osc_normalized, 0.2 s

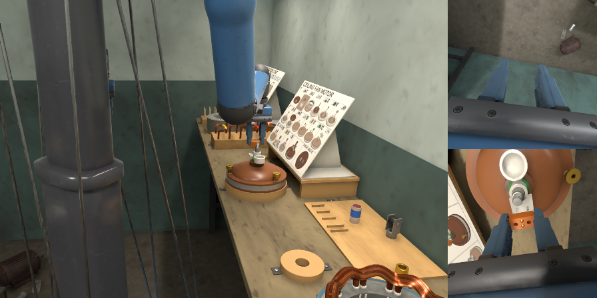R 533 -85 157, 0 0 -100, -65 76 0, 34. L 348 458 217, 19 18 -97, -67 74 1, 40. Base. Camera -520 -591 515, 81 49 -32, 52 -85 2

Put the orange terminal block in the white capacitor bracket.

[0.002, -0.001, -0.069, 0.000, 0.000, 0.000, 0.41, 0.000, 0.000, 0.000, 0.000, 0.000, 0.000, 0.15, 0.000, 0.000, 0.000]
